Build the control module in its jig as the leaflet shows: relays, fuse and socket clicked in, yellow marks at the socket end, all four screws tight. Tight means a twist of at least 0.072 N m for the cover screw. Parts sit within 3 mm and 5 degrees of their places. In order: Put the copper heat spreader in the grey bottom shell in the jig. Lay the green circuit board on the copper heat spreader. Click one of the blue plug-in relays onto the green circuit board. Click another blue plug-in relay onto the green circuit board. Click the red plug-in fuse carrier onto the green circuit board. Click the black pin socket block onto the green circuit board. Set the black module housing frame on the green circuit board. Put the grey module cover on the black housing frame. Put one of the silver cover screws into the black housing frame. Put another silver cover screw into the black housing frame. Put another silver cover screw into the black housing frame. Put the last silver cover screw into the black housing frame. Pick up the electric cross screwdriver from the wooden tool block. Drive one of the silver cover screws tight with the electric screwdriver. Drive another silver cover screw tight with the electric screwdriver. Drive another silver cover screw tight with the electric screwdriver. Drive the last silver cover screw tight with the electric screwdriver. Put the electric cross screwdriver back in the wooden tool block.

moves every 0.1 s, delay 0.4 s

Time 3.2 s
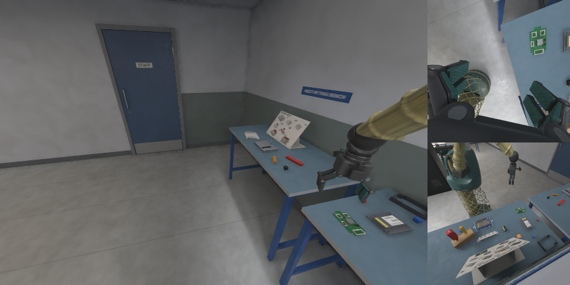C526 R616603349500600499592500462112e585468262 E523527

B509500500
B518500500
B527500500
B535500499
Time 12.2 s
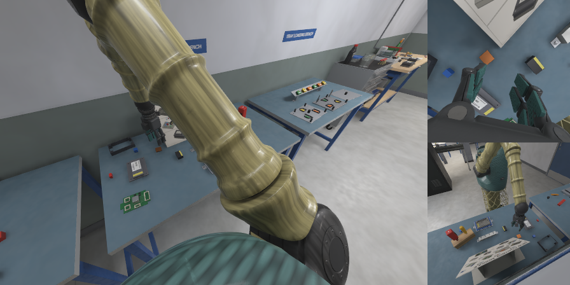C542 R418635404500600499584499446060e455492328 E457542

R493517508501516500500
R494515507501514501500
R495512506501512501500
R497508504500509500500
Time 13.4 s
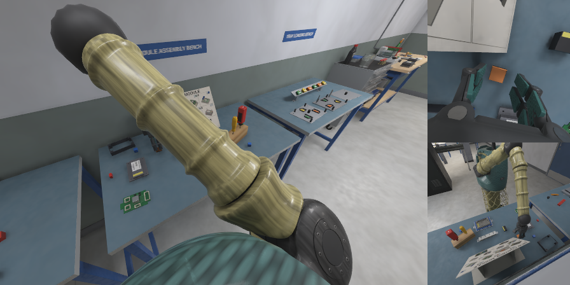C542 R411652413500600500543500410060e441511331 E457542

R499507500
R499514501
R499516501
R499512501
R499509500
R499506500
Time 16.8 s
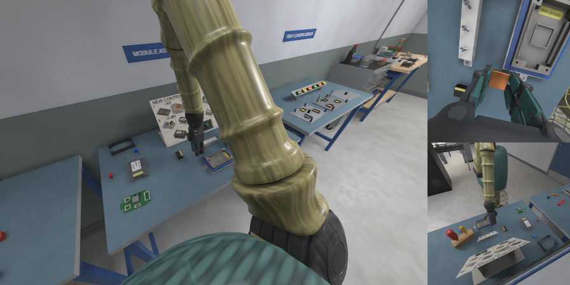C542 R479645393499600500551501414036e481480338 E457542

R532508499500499500500
R520513499500499500500
R510513500
R502510500
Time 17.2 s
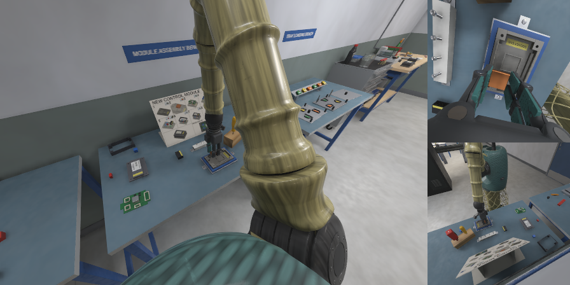C542 R501647393499600500553500416036e498478346 E457542

R499506500
R500503500
R500502499
hold
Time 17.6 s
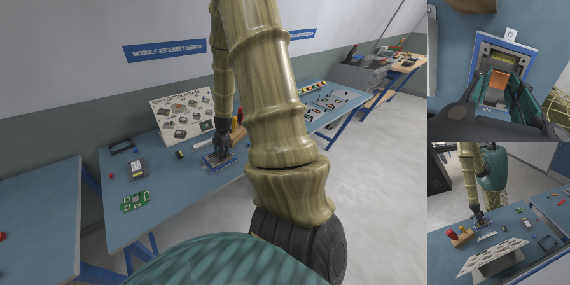C542 R509653392500600500555500416036e507481353 E457542

hold
R499499500
R499499500
hold
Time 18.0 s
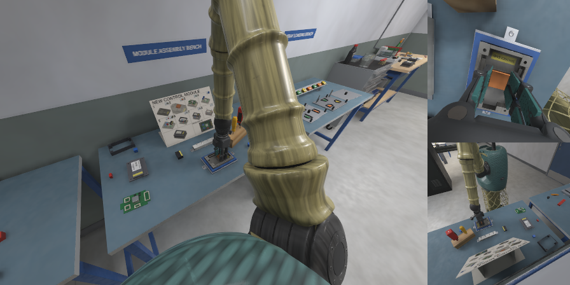C542 R509654392500600500555500416036e507482354 E457542

hold
R498501499
R496503499499500499500
R497505499
R499504500
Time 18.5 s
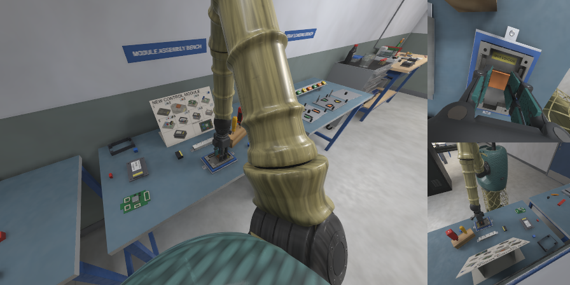C542 R509654393500600500555500416036e507482354 E457542

hold
R501501500
hold
hold
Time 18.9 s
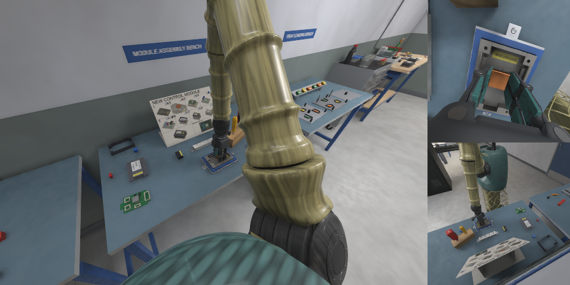C542 R508656392501600499555499416036e505484355 E457542

R500501499500500500510
R500501499500500500506
hold
hold
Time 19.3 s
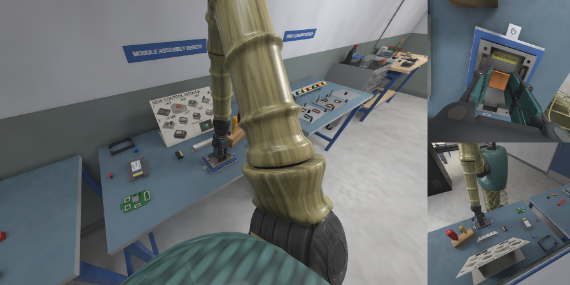C542 R508656393500600499555499416036e505484356 E457542

hold
hold
hold
hold
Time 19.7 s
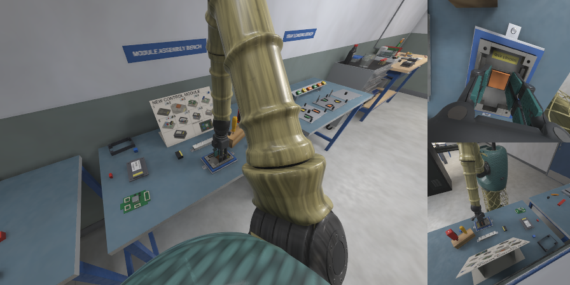C542 R508656392500600499555499416042e505484356 E457542

R499489500
R498477499
R491473494
R485476489
R488486493e499489486
Re515495500
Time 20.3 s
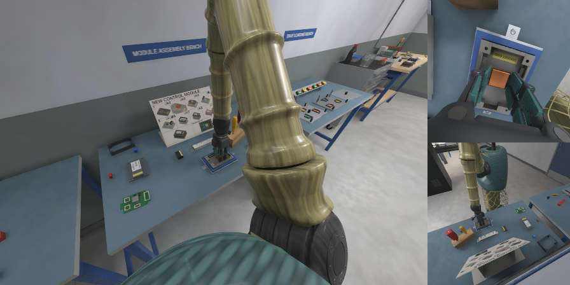C542 R507651392500600499555499416042e504480351 E457542

R501501500e521498506
R500501500e521499506
Re520499505
Re520499505
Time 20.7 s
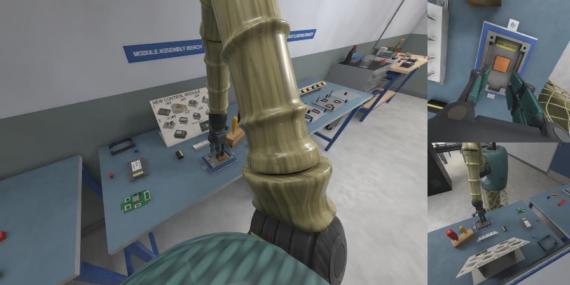C542 R504645390501600500555499416042e503475345 E457542

Re520499505
R501500500e520500506
R501499500e521500505
R500499499e522501505
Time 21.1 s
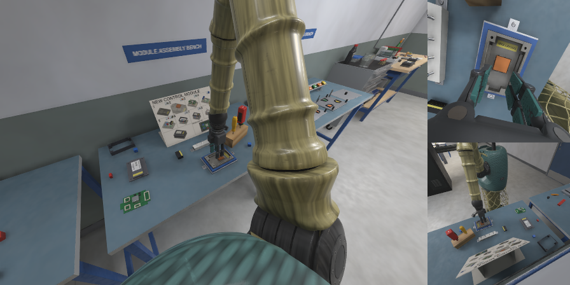C542 R503645390500600499555499416042e511475347 E457542

Re521502505
Re522502506
Re523503506
R499500500500501500508e523504506
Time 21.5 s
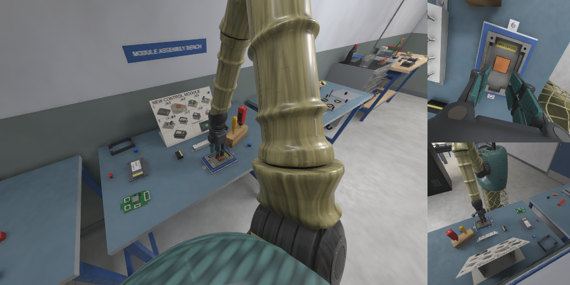C542 R503645390500600499555499416042e523475350 E457542

R486500491e503501502
R467501478500501500500e474497495
R455501471e456496490
R453501470501501500500e455496488
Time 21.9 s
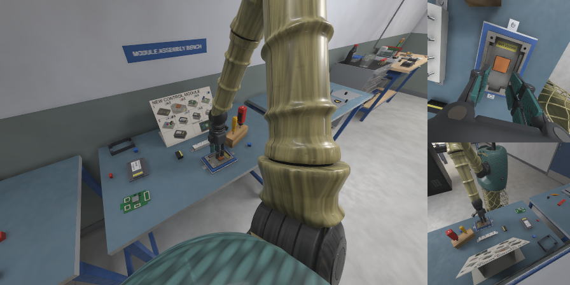C542 R503645389500600499555499416042e530476352 E457542

R454501469500502501500
R456502470499502501500
R455502472
R453501471500502500500
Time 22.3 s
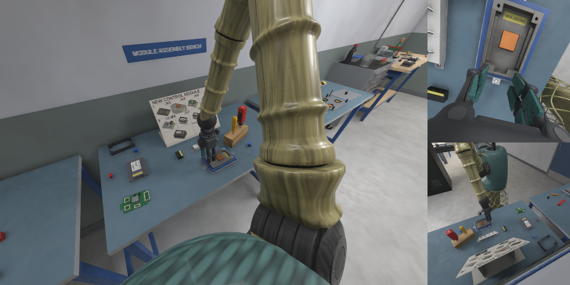C542 R489645380501600500553499415050e522475350 E457542

R453501469e463501482
R454501470500501501500e468503484
R455501472499502502500e468503482
R454501471499502501500e468503481
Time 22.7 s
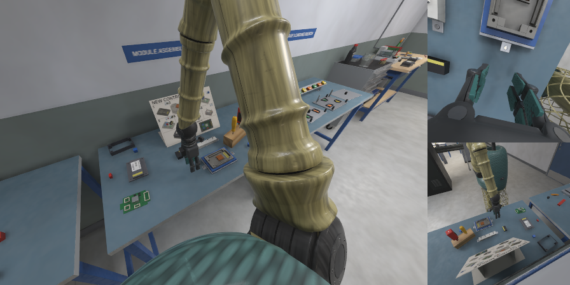C542 R466647366501600500550499414050e496475341 E457542

R454502470e469505481
R454502471500501501500e470505480
R454501471500502501500e472505479
R455501471499502501500e473506479
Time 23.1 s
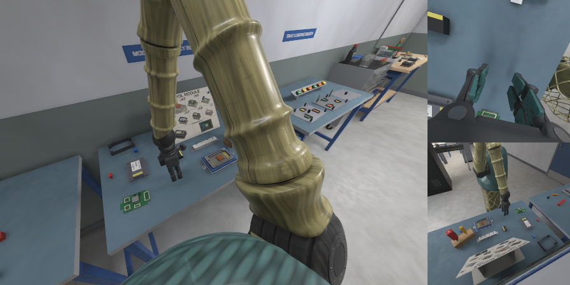C542 R449647354501600500548499412050e484476334 E457542

R458501473499502501500e476506480
R461501475e480507484
R468501479e485506490
R476501484500501501500e488505492
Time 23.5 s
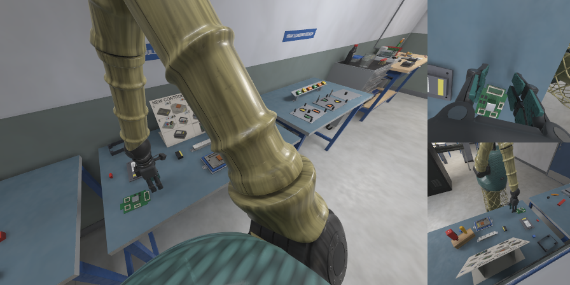C542 R428648341501600500546500411050e469478324 E457542

R483500490
R491500495
R496500498
hold
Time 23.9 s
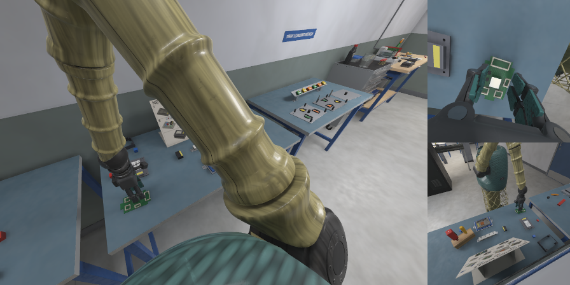C542 R412649330501600500545500411050e458481315 E457542

hold
R498508500
R498517501
R498519502
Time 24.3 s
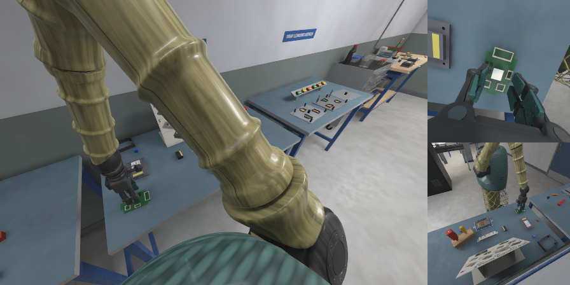C542 R409649329500600500544500410050e457482314 E457542

R499516501
R501511499
R501507500500500500500
R500504500
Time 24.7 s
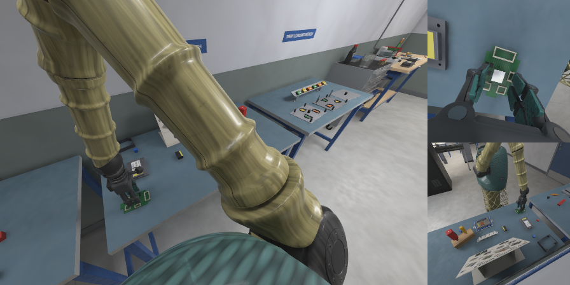C542 R409654329500600500544500410050e454485315 E457542

hold
hold
R500500500500500500467
R500500500
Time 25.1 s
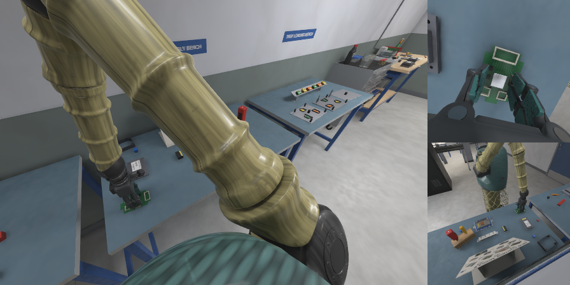C542 R408659329500600500545500410050e451489316 E457542

hold
hold
hold
hold
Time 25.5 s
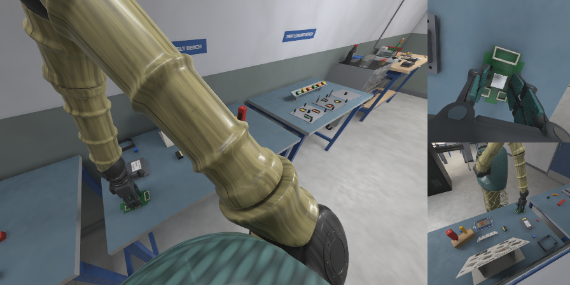C542 R408659329500600500545499410026e450489316 E457542

R501489500
R505479503
R518482511
R532490520500499500500e525489518
R538495525500498500500e528491524
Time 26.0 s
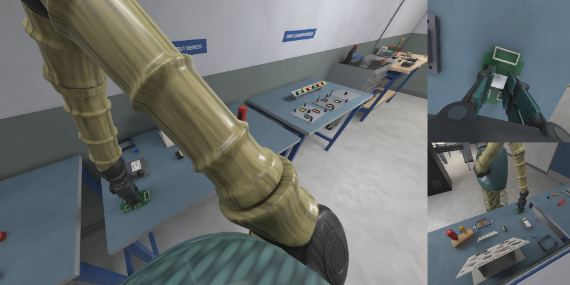C542 R409658329500600499545499410025e451489316 E457542

R541496527
R543496526500499499500
R543496527500498499500
R543497528
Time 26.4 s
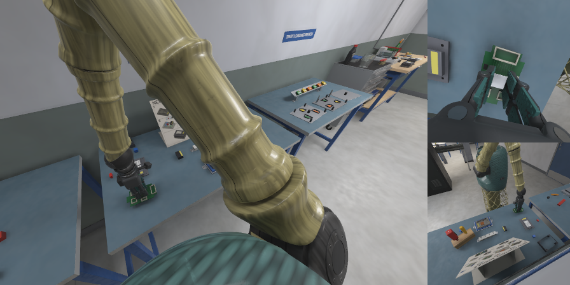C542 R421651337500600500546500411025e463482322 E457542

R544497528501499500500
R544496528501499500500e533494519
R543496527501498499500e535496520
R543496527e534496517
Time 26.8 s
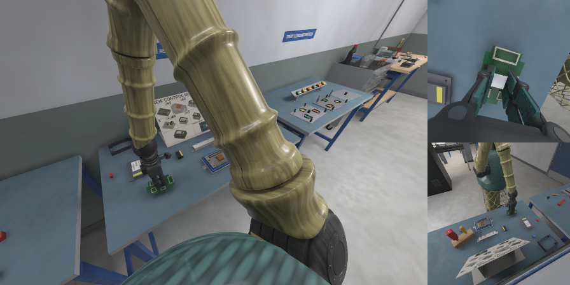C542 R437650348500600499548499412025e473479330 E457542

R543496527500499499500e535497515
R542496527500498499500e536497515
R542496528e537498514
R543496528501499499500e538498512
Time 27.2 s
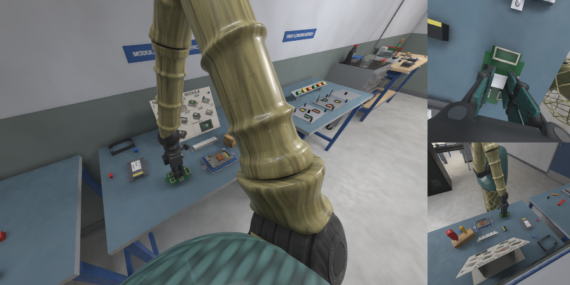C542 R457649360500600500550500413025e488477339 E457542

R543496528501499499500e540499511
R543495528501499500500e540500510
R542496527500498499500e540501508
R540496526e539502506
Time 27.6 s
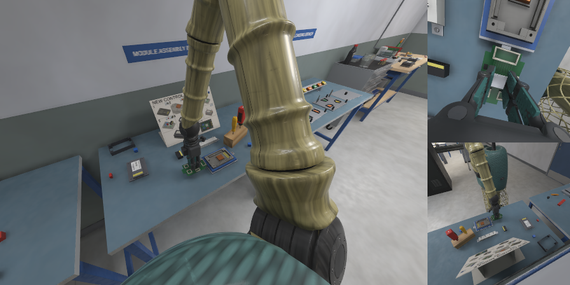C542 R476647372500600499551499414025e506476347 E457542

R537497524501499499500e535502505
R530498520e527502504
R522501515e517504504
R512504509500499499500e506504504
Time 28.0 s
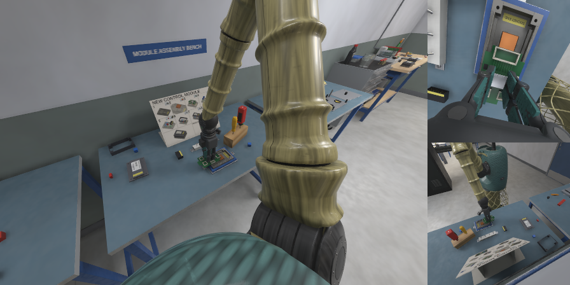C542 R494645384500600499554499416025e526476352 E457542

R505506503
R501506501
R499504500
hold
